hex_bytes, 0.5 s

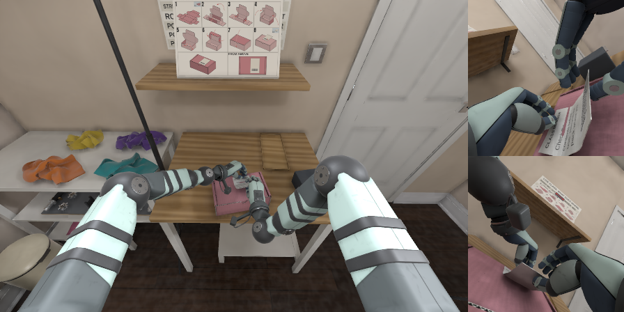R 55 554 443, -19 60 78, 12 -77 63, 15, tips 12 25 104, 18 53 106, 4 53 105, -10 53 102. L 40 589 524, 47 86 20, -55 47 -69, 0, tips 14 -35 103, 18 -48 105, 3 -48 105, -11 -49 103. Base. Head 0 42. Camera 1458, 0 67 74, 100 0 0

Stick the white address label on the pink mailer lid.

7FC801809800800800D0B8008008008008008008008008008008008008D28347627F97F7807ED07F380F7F9800800800800800800800800800800800800800800
